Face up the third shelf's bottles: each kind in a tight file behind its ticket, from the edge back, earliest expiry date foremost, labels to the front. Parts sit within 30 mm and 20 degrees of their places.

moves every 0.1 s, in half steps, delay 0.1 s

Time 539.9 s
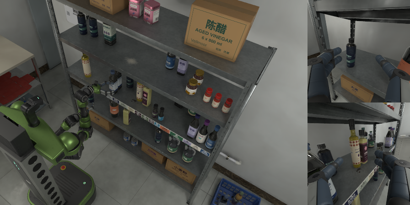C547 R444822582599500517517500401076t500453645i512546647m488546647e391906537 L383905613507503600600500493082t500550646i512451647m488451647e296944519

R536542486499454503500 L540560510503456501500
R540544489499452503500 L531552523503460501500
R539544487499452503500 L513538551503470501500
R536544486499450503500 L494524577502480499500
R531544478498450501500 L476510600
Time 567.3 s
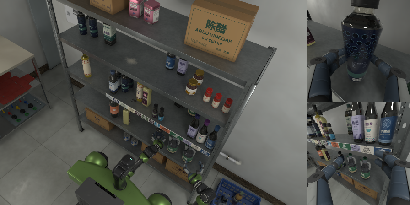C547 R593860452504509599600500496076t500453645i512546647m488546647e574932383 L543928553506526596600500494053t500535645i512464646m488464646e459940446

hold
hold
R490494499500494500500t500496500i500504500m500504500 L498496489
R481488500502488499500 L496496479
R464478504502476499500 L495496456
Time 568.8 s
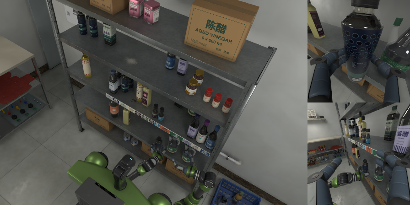C547 R567845455447505585585500553084t500449645i512550647m488550647e583921399 L541926522507526596600499493053t500535645i512464646m488464646e447944433

R429458513504454502500 L472434446500538500500
R428460511502454503500 L471422455500544500500
R429460513502452503500 L472416461502546499500
R429460513501452502500 L476414468502546499500
R429460513501452502500 L479414471502548499500
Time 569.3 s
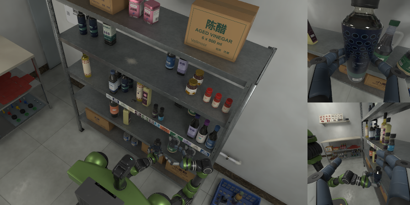C547 R551836458419502559559500581084t500449645i512550647m488550647e580912417 L536912510535526590593500464053t500534645i512464646m488464646e438944428

R431460511502454503500 L481414474502548499500
R436462511502458503500 L481414474500548500500
R448470508502466503500 L483414478500548500500
R463478505501476502500 L484414479500548500500
R479488501 L485416481502548499500
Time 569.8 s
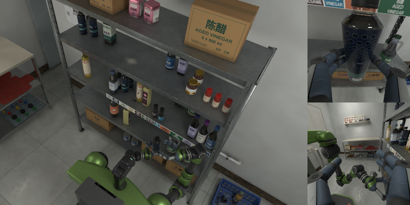C547 R538829460406500533533500594084t500449645i512550647m488550647e575906428 L533896505561526575577499437053t500534645i512464646m488464646e442944433

R490494499 L486416483502548499500
L486416483500546500500
L485416481500546500500
L480416473500546500500
L472416461500548500500
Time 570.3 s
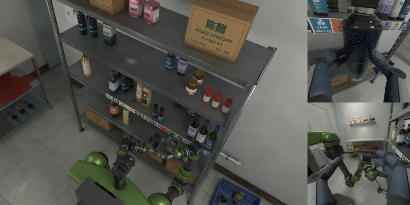C547 R536827460404500528528500596084t500449645i512550647m488550647e573905431 L530879500583525549551500414053t500534645i512464646m488464646e452940452

L463416447500548500500
L457416437500548500500
L452416431500546500500
L450416427500546500500
L452416426498548501500
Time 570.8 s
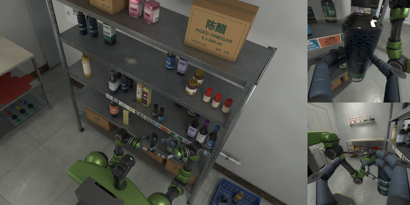C547 R536827460404500528528500596084t500449645i512550647m488550647e573905431 L523862488595525517518500402053t500534645i512464646m488464646e457930473

L453418428498548501500
L454420430498546501500
L457424435498542501500
L466438448498534501500
L478454462497524499500
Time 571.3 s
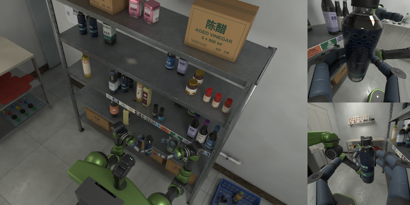C547 R536827460404500528528500596084t500449645i512550647m488550647e573905431 L512844471595526482482500402053t500534645i512464646m488464646e461914493

L489474479499514498500
L495486489
hold
hold
L499496498
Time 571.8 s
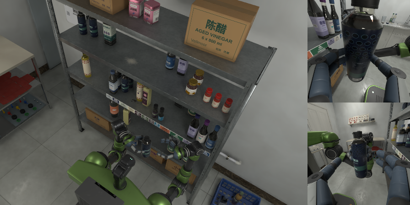C547 R536827460404500528528500596084t500449645i512550647m488550647e573905431 L510840467593526474473500404053t500534645i512464646m488464646e461911495

hold
hold
hold
hold
R499500496
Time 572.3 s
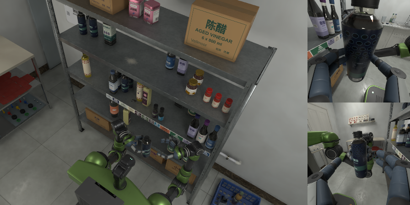C547 R536827460404500528528500596084t500449645i512550647m488550647e573905431 L510840467593525474473500404053t500534645i512464646m488464646e461911495

hold
hold
R501498497
hold
hold
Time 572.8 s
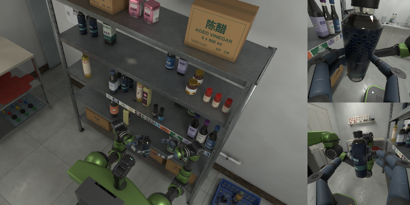C547 R536828460404500528528500596084t500449645i512550647m488550647e573905430 L510840467593525474473500404053t500534645i512464646m488464646e461911495

R490498499
R479498504
R459498510
R445498514
R439496516
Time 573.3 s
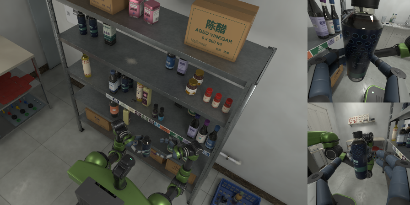C547 R533827461404500528528500596084t500449645i512550647m488550647e572905431 L510840467593525474473500404053t500534645i512464646m488464646e461911495

R440496515
R447498513
R450498511
R454498511502498499500
R459498510
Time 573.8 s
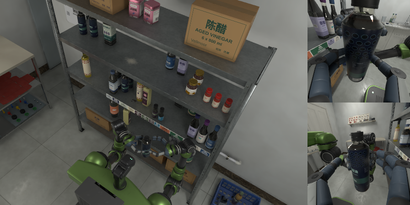C547 R521827464404500528528500596084t500449645i512550647m488550647e564906435 L510840467593525474473500404053t500534645i512464646m488464646e461911495

R467498507
R476498504
R486498500
hold
hold
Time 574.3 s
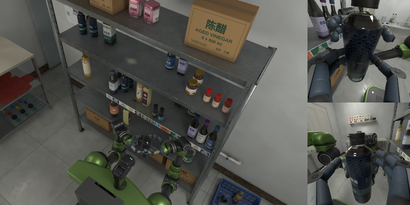C547 R514827466404500527527499596084t500449645i512550647m488550647e559906437 L510840467593525474473500404053t500534645i512464646m488464646e461911495

Rt500504500i500496500m500496500
Rt500505500i500495500m500495500
Rt500505500m500495500
Rt500505500i500495500m500495500
Rt500505500i500495500m500495500
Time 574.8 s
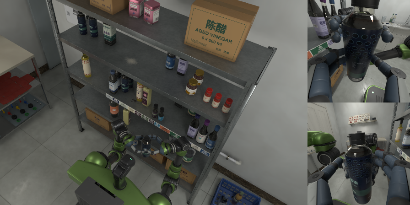C547 R514827466404500527527499596076t500453645i512546647m488546647e559906437 L510840467593525474473500404053t500534645i512464646m488464646e461911495

Rt500505500i500495500m500495500
Rt500505500i500495500m500495500
Rt500505500i500495500m500495500
Rt500505500i500495500m500495500
Rt500505500i500495500m500495500
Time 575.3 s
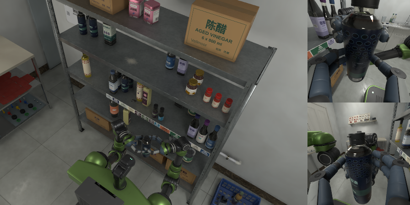C547 R514827466404500527527500596062t500460645i512539647m488539647e559906437 L510840467593525474473500404053t500534645i512464646m488464646e461911495

Rt500505500i500499500m500499500
Rt500510498i500493499m500493499
Rt500520495i500484497m500484497
Rt500529491i500476495m500476495
Rt500527492
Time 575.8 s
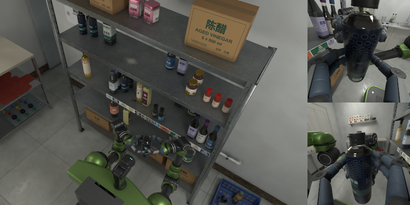C547 R514827466404500527527499596056t500464645i512537647m488537647e559906437 L510840467593525474473500404053t500534645i512464646m488464646e461911495

Rt500528492i500475495m500475495
hold
R501500497500500500500
hold
L499496498500502500500
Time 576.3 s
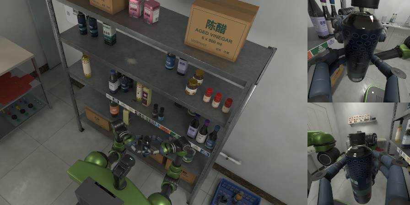C547 R514827466404500527527500596055t500465645i512537647m488536647e559906437 L510840467593525474474500404053t500534645i512464646m488464646e461911495

hold
hold
L499498496500500500500t500479495i500518497m500518497
Lt500493499i500506499m500506499
Lt500501500i500499500m500499500
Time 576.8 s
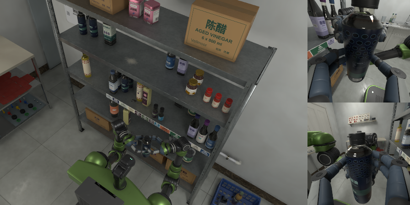C547 R514827466404500528528500596055t500465645i512537647m488536647e559906437 L510840468593526474473500404053t500535645i512464646m488464646e461911495

Lt500502500i500498500m500498500
Lt500503500i500497500m500497500
Lt500504500i500497500m500496500
Lt500510500i500491500m500490500
Li500493500m500493500
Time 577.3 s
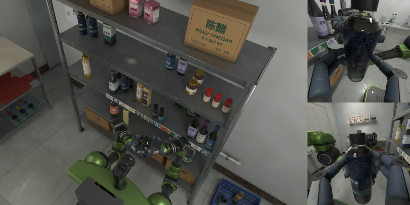C547 R514827466404500527527500596055t500465645i512537647m488537647e559906437 L510840467593525474473500404062t500539645i512460647m488460646e461911495

Li500495500m500496500
hold
L499500498
L491500501
L479500504
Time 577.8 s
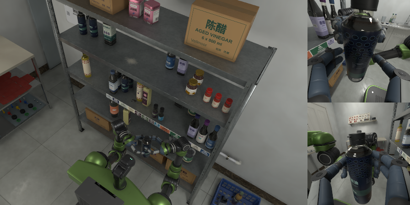C547 R514827466404500527527500596055t500465645i512537647m488537647e559906437 L510840467593526474473500404076t500547645i512454647m488454647e461911495

L461498509
L444498513
L435502521500498500500
L434506531499494498500
L448516548499484496500
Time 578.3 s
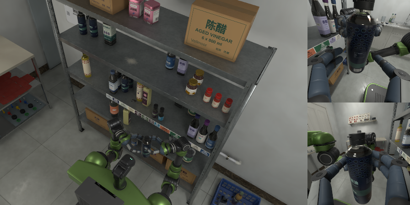C547 R514827466404500527527500596055t500465645i512537647m488537647e559906437 L502840470593525474473500404076t500547645i512454647m488454647e453911498

L464526566498474494500
L481534581499464491500
L491540592499458491500
L497544598501456490500
L499546601501454490500t500500501
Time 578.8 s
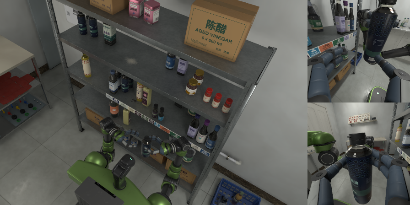C547 R514827466404500527527500596055t500465645i512537647m488537647e559906437 L494845485598520492492499400076t500547645i512454647m488454647e440919492

L499546601502454489500
L498544599502454489500
L500542595503456491500
L500540588503458491500
L500532569503466493500
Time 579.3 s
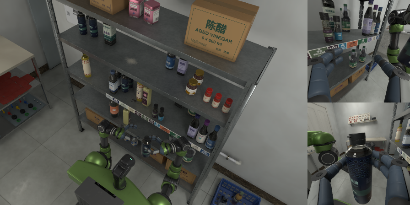C547 R514827466404500527527500596055t500465645i512537647m488537647e559906437 L494855508596512525525500403076t500547646i512454647m488454647e436928480

L498522549502476496500
L499510524
L499502510502494499500
hold
L501498497
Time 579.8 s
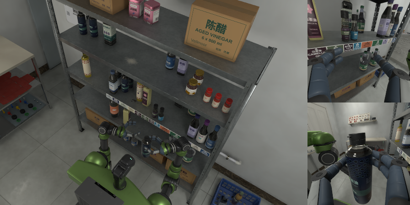C547 R514827466404500527527500596055t500465645i512537647m488537647e559906437 L494860519591509540540500409076t500547646i512454647m488454647e436932474

hold
hold
hold
R501496497
R501494497 L501498494
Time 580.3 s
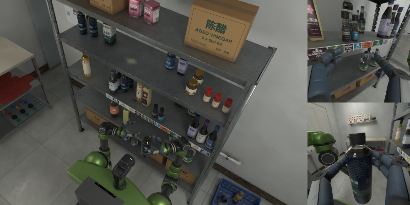C547 R514827466404500527527500596055t500465645i512537647m488537647e559906437 L494860519591508541541500409076t500547646i512454647m488454647e436932474

hold
hold
hold
hold
L501498497 B500504500
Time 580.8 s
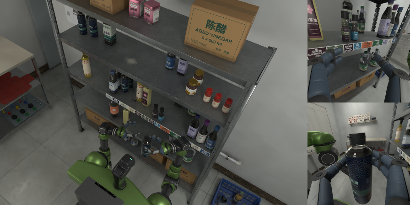C547 R514827466404500527527500596055t500465645i512537647m488537647e559906437 L494860519591508541541500409076t500547646i512454647m488454647e436932474

B500512500
B501521500
B501530499
B501538499
R497498499 B501545499
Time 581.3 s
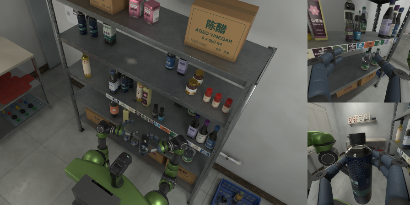C547 R509827470404500527527500596055t500465645i512537647m488537647e554906442 L489860523591509541541500409076t500547646i512454647m488454647e431932478

B501552499
B501558499
B501563499
L497498499 B502567499
B502571499
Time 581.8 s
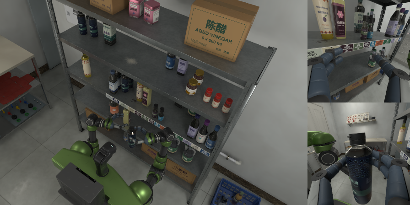C547 R486827486404500528528500596055t500465645i512537647m488537647e531906456 L466860538591508540541500409076t500547646i512454647m488454647e408932494

B502574499
B501575499
B502576499
B502575499
B502573499
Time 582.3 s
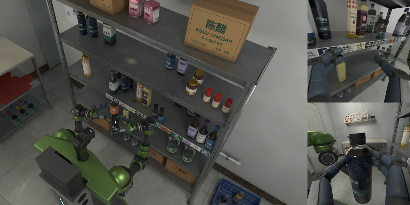C547 R455827507404500528528500596055t500465645i512537647m488537647e501906477 L436860559591508540540500408076t500547646i512454647m488454647e378932515

B501570498
B501566498
L501498494500500500500 B501561499
B501555500
L502498496 B501549499
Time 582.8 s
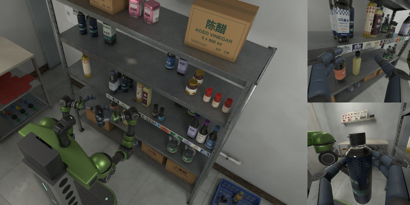C547 R427827527404500529529500596055t500465645i512537647m488537647e472906497 L407860579591508540540500408076t500547646i512454647m488454647e350932536

B501542499
B501535499
B501526500
B501518500
B500509500
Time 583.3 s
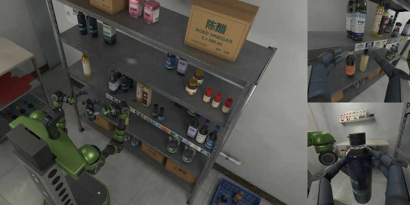C547 R409827539404500529529500596055t500465645i512537647m488537647e454906510 L390860592592508539539500408076t500547646i512454647m488454647e332932549

hold
hold
hold
hold
hold
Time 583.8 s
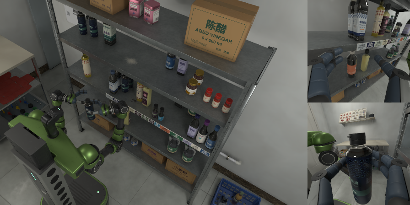C547 R409827540404500529529500596055t500465645i512537647m488537647e454906510 L390859592592509539539500408076t500547646i512454647m488454647e331932549

hold
hold
R509498503500506500500
R521498510500512500500
R540498524500524500500
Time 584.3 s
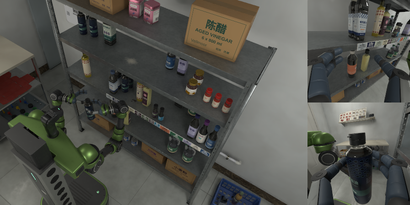C547 R409827540404500529529500596055t500465645i512537647m488537647e454906510 L389860592592508539539500408076t500547646i512454647m488454647e331932549

R555496535500534500500
R568496543500544500500
R574494549501548502500
R577494550501548502500
R576496552500548500500
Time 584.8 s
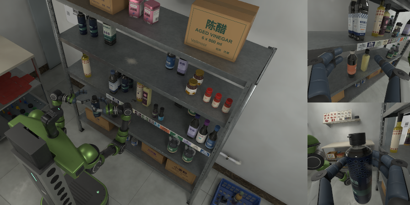C547 R420827549415500552552500585055t500465645i512537647m488537647e461906506 L389860592592508539539500408076t500547646i512454647m488454647e331932549

R575496551500548500500
R573496552502550499500
R573494552502550499500
R573494552500550500500
R573494552500548500500
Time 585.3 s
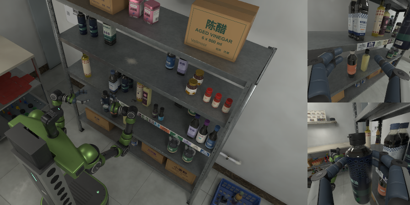C547 R437827561438500579579500562055t500465645i512537647m488537647e467906502 L389860592592508539539500408076t500547646i512454647m488454647e331932549

R572494553501546502500
R566496559503540501500
R557496563500532500500
R544494569500520500500
R533494574
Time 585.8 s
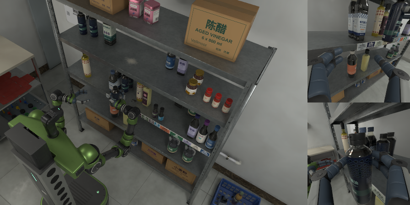C547 R453826574466500594594500534055t500465645i512537647m488537647e469906501 L389860592592509539539500408076t500547646i512454647m488454647e331932549

R526496579
R521496578
R510496573
R501496567
R493500561
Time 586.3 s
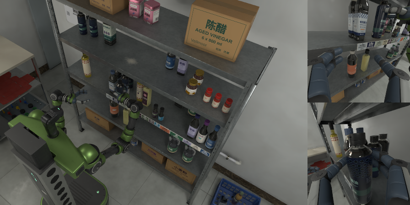C547 R459826591469500595595500531055t500465645i512537647m488537647e468900507 L389860592592509539540500408076t500547646i512454647m488454647e331932549

R488502554
R486510543
R486516533
R492520520
R495518511t500527493i500475494m500475494
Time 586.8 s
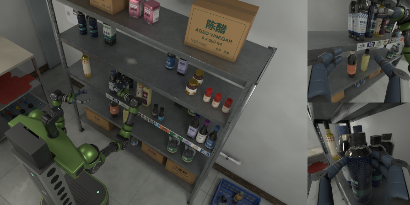C547 R457828603470500595595500530055t500465645i512537647m488537647e464897511 L389860592592508539539500408076t500547646i512454647m488454647e331932549

R497512502
hold
R499500496
R501500497t500521496i500481496m500481496
Rt500507499i500493499m500493499
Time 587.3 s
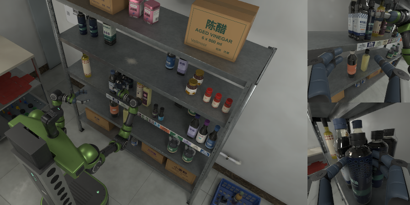C547 R456831605470500595595500530055t500465645i512537647m488537647e463899511 L389860592592508539539500408076t500547646i512454647m488454647e331932549

Rt500499500i500501500m500501500
Rt500498500i500502500m500502500
Rt500497500i500503500m500503500
Rt500497500i500504500m500504500
Rt500493500i500506500m500506500
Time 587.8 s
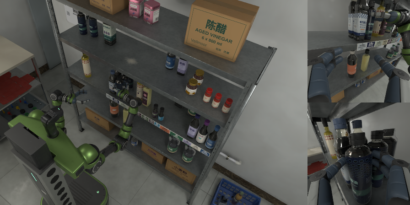C547 R456831605470500595595500530060t500462645i512539647m488539647e463899510 L389860592592508539539500408076t500547646i512454647m488454647e331932549

Ri500504500m500504500
Rt500496500
hold
hold
hold
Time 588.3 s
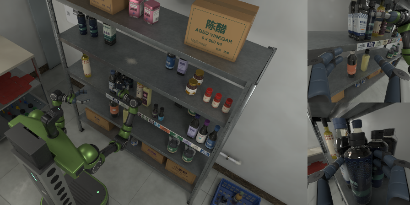C547 R456831605470500595595500530071t500456645i512543647m488543647e463899511 L389860592592508539539500408076t500547646i512454647m488454647e331932549

R502498489 L504496502500494500500t500502500i500498500m500498500
R506498477 L511492509500488500500
R511498459 L524484518499476503500
R515498444 L534478525499466503500
R514498431 L540474531498458504500
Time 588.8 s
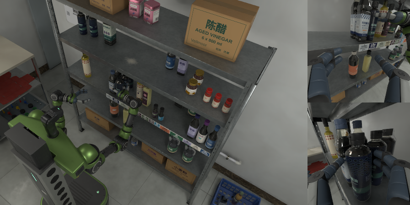C547 R457831601470500595595500530071t500456645i512543647m488543647e465901508 L392858595588509547547500412079t500548646i512453647m488452647e334932550

R509498424 L542472534499454503500
R497496420 L543472536499452503500
R488498421 L545472537498450501500
R479498422 L542470537497450502500
R479502422500500500500 L540470534497450502500
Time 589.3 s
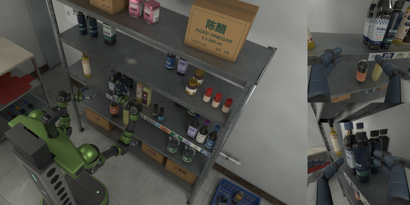C547 R458831585470500595595500530071t500456645i512543647m488543647e467906502 L401853604567512573574500433079t500549646i512452647m488452647e346929553

R488508419500504500500 L537470526497452502500
R504520413497506499500 L531472518498452501500
R525532408497512499500 L527470511498452501500
R543544406496514498500 L524472508497450502500
R556552404496518498500 L521470503497450502500
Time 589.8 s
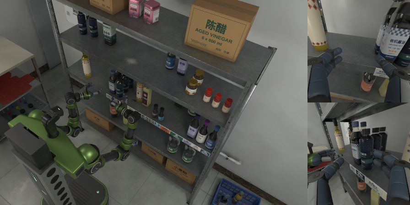C547 R458835567475501597597500525071t500456645i512543647m488543647e469915492 L407847609537514592593500463079t500549646i512452647m488452647e364923552

R561556404494518499500 L518472498496450501500
R562558403494520499500 L509472489497450499500
R561558404494520499500 L505472482497450499500
R561558404494520499500 L500472478498450501500
R561556404494520499500 L499472477496450501500
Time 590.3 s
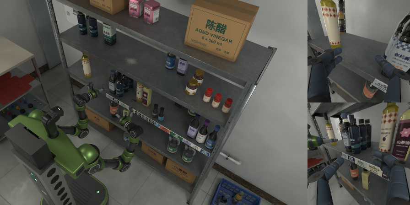C547 R470846549487504599599500513071t500456645i512543647m488543647e470923477 L410842609506517598600500494079t500549646i512452647m488452647e380917547

R558554408496520501500 L498472475496450501500
R554550415496518501500 L496472476497452499500
R542540433496514501500 L493474486497454499500
R529528454497510499500 L487476502497460499500
R513514477 L473482535499470498500
